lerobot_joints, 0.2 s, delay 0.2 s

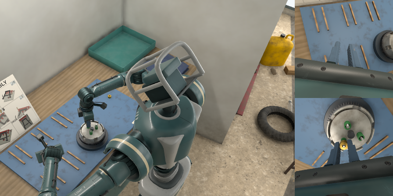R joints 71 12 -83 87 72 -91 19, 447 4 964, 0 0 -100, -80 59 0, 19. L joints 52 77 -72 124 52 -41 -148, 457 263 998, 59 -30 -75, -44 -90 1, 21. Torso joints 493. Base. Camera -285 737 2233, 34 -61 -72, -82 -56 9
{"right_j1.pos": 71.3, "right_j2.pos": 12.5, "right_j3.pos": -83.4, "right_j4.pos": 86.7, "right_j5.pos": 71.7, "right_j6.pos": -91.4, "right_j7.pos": 19.4, "right_grip.pos": 17, "left_j1.pos": 52.3, "left_j2.pos": 77.3, "left_j3.pos": -72.4, "left_j4.pos": 124.1, "left_j5.pos": 51.9, "left_j6.pos": -41.2, "left_j7.pos": -147.8, "left_grip.pos": 19, "t1.pos": 492.7, "forward.pos": 0.0, "left.pos": 0.0, "turn_left.pos": 0.0}

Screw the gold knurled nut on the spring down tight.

{"right_j1.pos": 69.2, "right_j2.pos": 12.2, "right_j3.pos": -80.7, "right_j4.pos": 86.6, "right_j5.pos": 69.3, "right_j6.pos": -93.3, "right_j7.pos": 43.8, "right_grip.pos": 9, "left_j1.pos": 52.2, "left_j2.pos": 77.2, "left_j3.pos": -72.4, "left_j4.pos": 124.0, "left_j5.pos": 51.9, "left_j6.pos": -41.2, "left_j7.pos": -147.8, "left_grip.pos": 19, "t1.pos": 492.8, "forward.pos": 0.0, "left.pos": 0.0, "turn_left.pos": 0.0}
